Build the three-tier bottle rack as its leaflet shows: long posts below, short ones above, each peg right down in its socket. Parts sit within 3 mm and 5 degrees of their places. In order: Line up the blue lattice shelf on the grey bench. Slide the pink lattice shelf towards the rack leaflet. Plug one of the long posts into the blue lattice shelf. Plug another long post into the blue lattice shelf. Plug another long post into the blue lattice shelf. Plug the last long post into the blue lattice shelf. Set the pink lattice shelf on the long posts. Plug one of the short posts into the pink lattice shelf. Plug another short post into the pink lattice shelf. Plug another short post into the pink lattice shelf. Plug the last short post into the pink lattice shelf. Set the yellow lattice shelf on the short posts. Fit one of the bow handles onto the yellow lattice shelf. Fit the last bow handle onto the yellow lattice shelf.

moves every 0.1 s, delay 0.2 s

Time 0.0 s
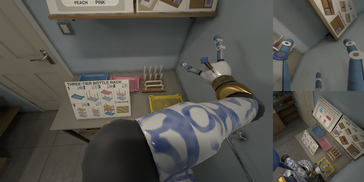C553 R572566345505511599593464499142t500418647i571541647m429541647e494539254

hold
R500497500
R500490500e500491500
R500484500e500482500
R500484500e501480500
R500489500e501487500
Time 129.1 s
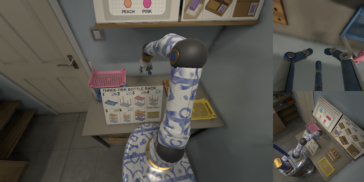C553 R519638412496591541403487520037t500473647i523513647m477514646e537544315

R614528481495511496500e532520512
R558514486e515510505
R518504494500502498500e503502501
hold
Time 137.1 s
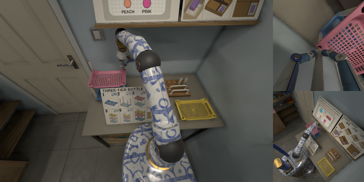C553 R472631416493598516405498470015t500486647i515508647m487508646e510562331

R500506500
R500506500
R500505500
R500505500
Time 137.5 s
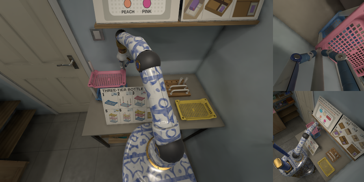C553 R472634416493598516405498470015t500486647i515508647m487508646e510562332

R500505500
R500505500
R500505500
R500504500
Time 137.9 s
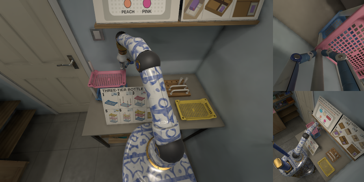C553 R472636416493598516405498470015t500486647i515508647m487508646e510563332

R500500500t501510495i485491492m511495494
Rt501511494i484491491m512494493
R500500500t501511495
Rt501510495
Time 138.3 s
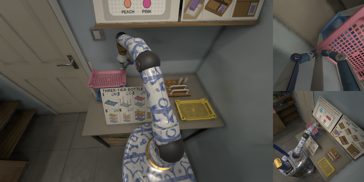C553 R472637416493598516405498470015t500486647i515509647m487508646e510563332

Rt501510495m512494494
hold
Rt501509496i485491492m511495495
R501500500t500504498i493496497m505498498
Rt500499500i501500500m500500499
Rt500499500i501500500m499500500
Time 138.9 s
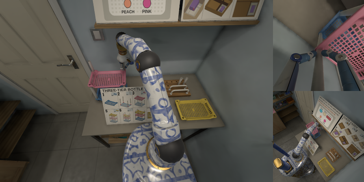C553 R472637416493598516405498470015t500486646i515509647m487508646e510563332

R500499500t500499500i501501500m499501500
Rt500498500i502501500m499501500
Rt500496500i503502500m497502500
Rt500490500i508504499m492505500
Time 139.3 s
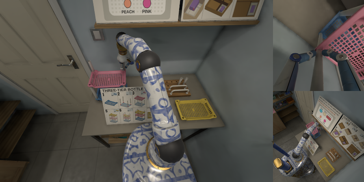C553 R472637416493598516405498470019t500484647i516510647m485508646e511563332

Rt500487500i510505500m489507501
Ri507504500m492505501
Rm495503500
hold
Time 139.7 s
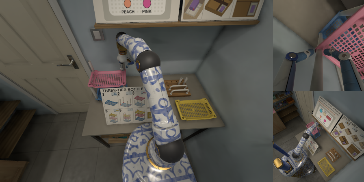C553 R472637416493598516405498470036t500474647i523514647m478513646e510563332

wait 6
R500499500
hold
R500499499
R499499493
R497499483
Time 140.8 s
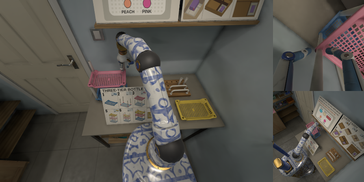C553 R472637416493598516405498470046t500469647i527516647m473516647e510563332

R494497473502500499500
R493493467504500499500t500502500i499499500m501499500
R504491466505503500500i498499500
R521490469506506501500t500505498i493496497m506496498
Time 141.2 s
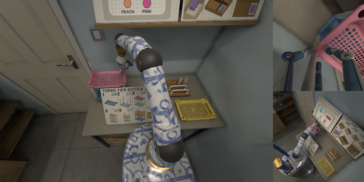C553 R470636409494598518405499470046t500469647i527516647m473516647e511557326

R536490476506509502500t500502500i498498500m502499500
R545491483505512504500t500504499i496497499m504498499
R549493487505513505500t500499501i502501501m499501501
R550494489504513504500i501501501m500500501
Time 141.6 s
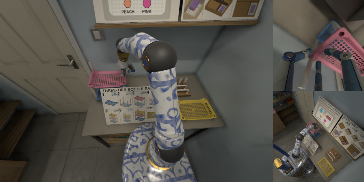C553 R478632397494596528402500478037t500473646i522513646m477513646e516542311

R549496491503513504500t500499501
R550498493503513504500
R550500496503514503500
R550502498502515502500
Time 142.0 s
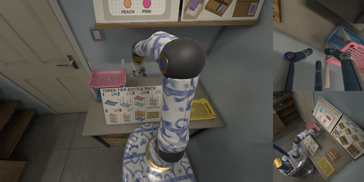C553 R500629392493593536400493497038t500473647i523514647m476514647e525535298

R549505500501515502500
R550507502501515502500
R550509504500516501500
R550510505500516501500
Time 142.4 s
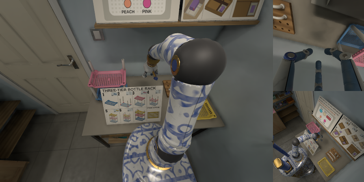C553 R523630391497591541402488519038t500473647i524514647m477514647e530533294

R548510506500515501500
R548510507500515502500
R547512509500514502500
R547514510499513501500
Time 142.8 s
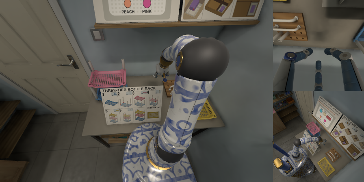C553 R545634393504591541410486541038t500473647i524514647m477514647e534535298

R546515512499513501500
R546516513499513502500
R545517514498511502500
R544519516498511502500
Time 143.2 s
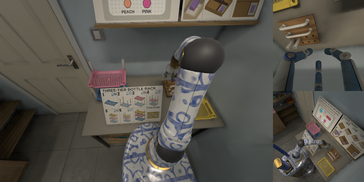C553 R566640398510592538421484559038t500473647i524514647m477514647e540539307

R543520517498511501500
R543520517497510501500
R541521518496509502500
R536522520495508503500
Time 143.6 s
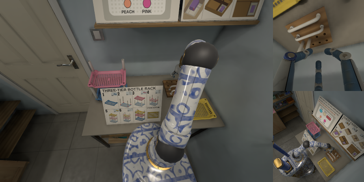C553 R586649404512594532433484572038t500473647i524514647m477514647e548549319

R526520519494505503500
R514516515494502503500
R505509509496500502500
R501503503
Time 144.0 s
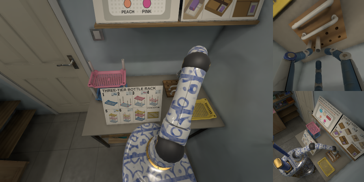C553 R601658412511597522442488581038t500473647i524514647m477514647e557565332

hold
hold
R500506500
R499513500
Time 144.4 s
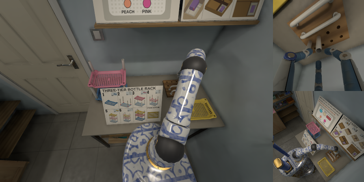C553 R602661414509598519442490581038t500473647i524514647m477514647e560571335

R499517500
R500517500t500504500i497498500m503498500
R500516499t500506500i495497500m505497500
R500514499t500506500i495497500
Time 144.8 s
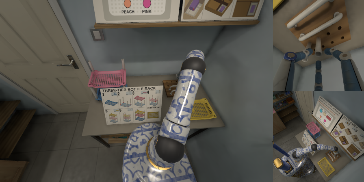C553 R602666414509598519442490581038t500473647i524514647m477514647e560573336

R500508500t500506500i495497500m505497500
Rt500506500i495497500m505497500
Rt500506500i495497500m505497500
Rt500506500i495497500m505497500
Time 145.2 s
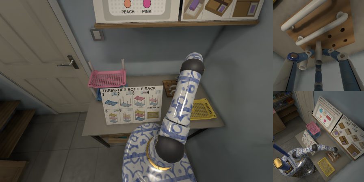C553 R602671414509598519442490581025t500480647i518511647m482511647e561575337

Rt500500499i499499499m505497500
Rt500503499i496497498m502499499
Rt500508496i490493494m508496495
Rt500514494i484491492m512493492
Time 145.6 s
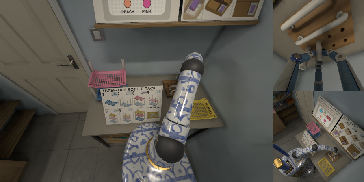C553 R602671414509598519442490581017t500484648i516510648m486508648e561575337

Rt500512495i486491493m511493494
Rt500511495i486491493
R500498500
R500490500m511494494e495496500
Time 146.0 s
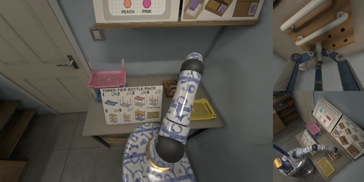C553 R602672414509598519442490581015t500486647i515510647m488507646e561575337

R499481499501500500500
R496476495505500498500
R495474489509500495500
R492469484513500493500
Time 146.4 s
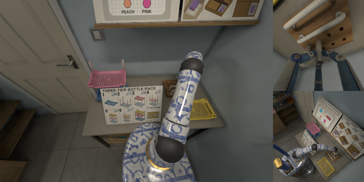C553 R602667414509598519442490581015t500486647i515510647m488507646e559573337

R488467480515500493500
R480465478513498494500
R471467480510496495500
R462472486507494497500t500512494i485489491m512493493
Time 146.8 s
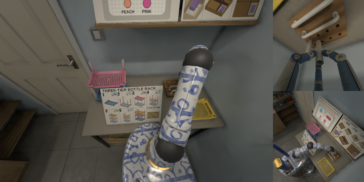C553 R599654408518591537441480578015t500486647i515510647m488507646e553554324

R457477490503492499500t500513494i483488490m513492492
R454478492502491500500t500514493i482487489m515491491
R453479492502491500500
R454480492501491500500m514492492
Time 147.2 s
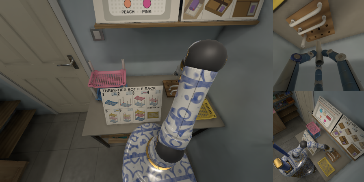C553 R583641402519585550433474570014t500486647i515510647m488507646e544541309

R453480493501491500500
R453481493501490500500
R452481492501490500500
R452483492501490500500
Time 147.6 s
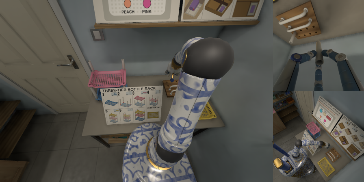C553 R562631398513583555424472559014t500486647i515509647m488507646e537535297

R453484492501490500500
R453484493501489500500
R452485492501489500500t501512494i484488491m511493494
R451487492500489501500t501514493i483487490m513492493
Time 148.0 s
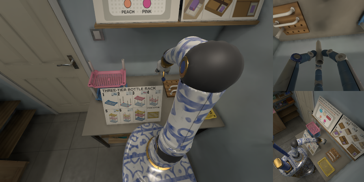C553 R541624395504581558416472546014t500486647i515509647m488507646e532532288

R451488493500489501500t501512494i484488490m511493494
R451488493500488500500t501514493i482487489m513493492
R451488492500488500500t501514493m514492492
R450489492500488501500t501513493i484488490m512493493
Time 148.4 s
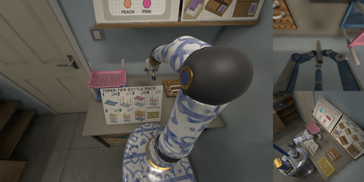C553 R519618392495581559410471531014t500486647i515509647m488507646e530530282

R450489493500488501500t501512494i485489491m510494494
R450489493500489501500t501510495i487489492m509495496
R451489492500489500500t501512495i485488491m510494495
R451490492499488499500t501511495i485489491
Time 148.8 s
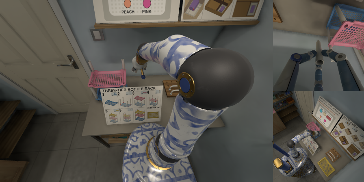C553 R496612388484581557405471514014t500486647i515509647m488507646e528530280

R450491493498489499500t501511495i486489492m509495495
R450492493497489499500t501511495
R449493493496489498500t501511495
R449494493495490496500t501512494i485489491m509494495
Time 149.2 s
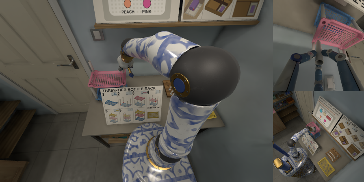C553 R474608384476582552404473499015t500485647i515509647m488507646e525531283

R449495493494490495500t501511495i486489492m508495496
R449497493492490495500t501511495
R449498493492491494500t501512494i485489491m509495495
R448499494491491493500t501511495i486489492m508495496e463523530
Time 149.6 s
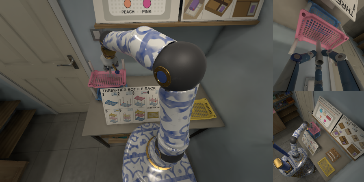C553 R451606381474587541404478486015t500485647i515509647m488507646e518534292

R447499494490491493500t501511495
R448499494491491493500t501512494i484488491m510494495
R452501495492492493500t501514493i483487489m512493493
R463511496493494495500t501515492i481486488m514492492
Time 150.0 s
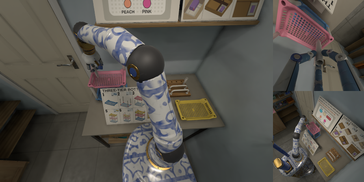C553 R428606377479595525404486475015t500485647i515509647m488507646e502544306

R477520497496496497500t501515492
R490522499498498499500t501515493i482487489m513492493
R497520500t501512494i484488491m510494495
R500512500t501511495i486490492m507495496
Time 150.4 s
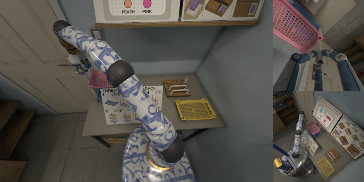C553 R412610374486598513406491468014t500486647i515509647m488507646e485563316

Rt501511495i485489492m508495496
R501500500t501511495i485489491m507495496
Rt501511495
Rt501511494
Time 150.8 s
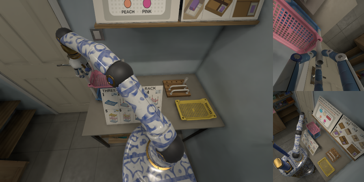C553 R411616374486598513406491467015t500486647i515509647m488507646e485563316

R498500501498500500500
R497502502496500500500
R498505502
R500506501499500500500
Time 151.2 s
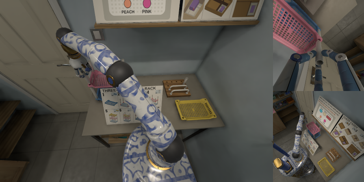C553 R411616374486598512406490467015t500486647i515509647m487507646e484564317

R500505500
R500505500t501511495m508496496
R500505500
R501505500
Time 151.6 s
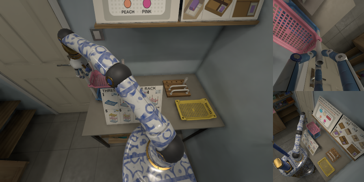C553 R411619375486599509406490468015t500485647i515509647m487507646e483567319

R500506500
R500505500
R500505500
R500505500
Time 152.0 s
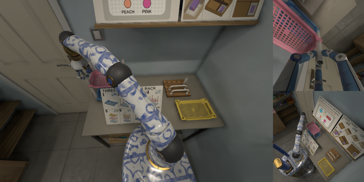C553 R411621375486599509406490468015t500485647i515509647m488507646e483566318

R501505500
R501504500
R500504500t501512495i485488491
R500499500t501513494i484487490m510495495
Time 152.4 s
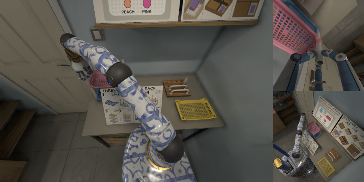C553 R411623375486599509406490468015t500485647i515509647m488507646e484566319

R500499500t501513494
Rt501513493
Rt501513494
hold
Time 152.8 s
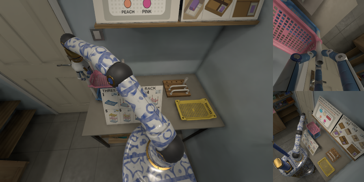C553 R411623375486599509406490468014t500486647i515509647m488507646e484566318

hold
Rt501507497i492493496m505497498
Rt500500499i499500500m501500500
R500499501t500499500i501500500m499500500
Rt500499500i501501500m499501500
R500500500t500498499i501501499m498501499
Ri502501499m498502499
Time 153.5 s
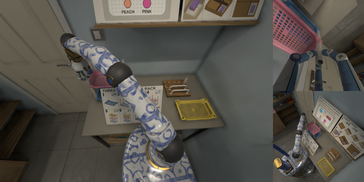C553 R411623375486599509406490468018t500484647i517510648m486508647e484566319

Rt500491500i507503499m493504500
Rt500490501m491505501
Rt500493500
Ri502501500
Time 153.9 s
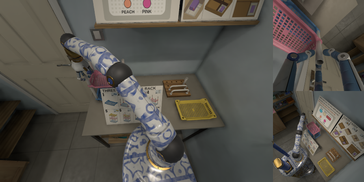C553 R411623375486599509406490468028t500478647i521512647m482510646e484566319

hold
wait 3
R500498500
R500497500
R500493500
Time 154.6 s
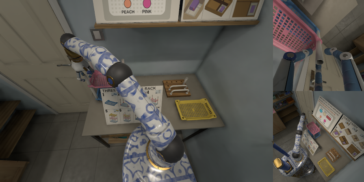C553 R411623375486599509406490468038t500473646i524514647m477514647e484566319

R501485500
R508479501501501501500
R520477503504503503500
R534481505507505505500
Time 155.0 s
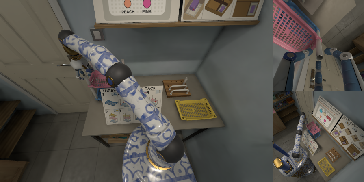C553 R411619375486599509406490468038t500473646i524514647m477514647e483566318

R546490506509507506500
R551498506510509506500
R553501506510509507500
R553501506509508506500
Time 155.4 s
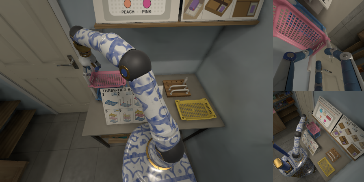C553 R427612378479595522404485475038t500473646i524514647m477514647e498549311

R553502507509509506500
R551503508508509505500
R550504507507509504500
R551505508506510504500
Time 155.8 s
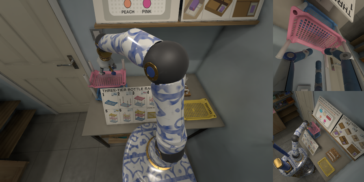C553 R450612382474588539404478485038t500473646i524514647m477514647e515536297

R551505508506510503500
R550506508505510502500
R550507508503510501500
R549508508502510501500
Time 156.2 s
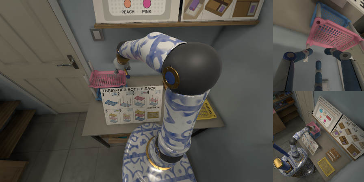C553 R473614386475582551404473497038t500473646i524514647m477514647e523532288

R550510509501511500500
R550510509501511499500
R550510509500511499500
R549510508500511500500
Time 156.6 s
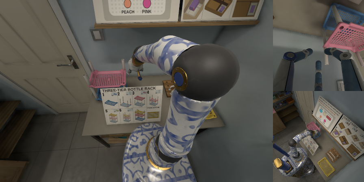C553 R495618390482580557405471511038t500473646i524514647m477513647e527531284

R549511508500511500500
R549511509500511499500
R549510509500511499500
R550511509500511499500
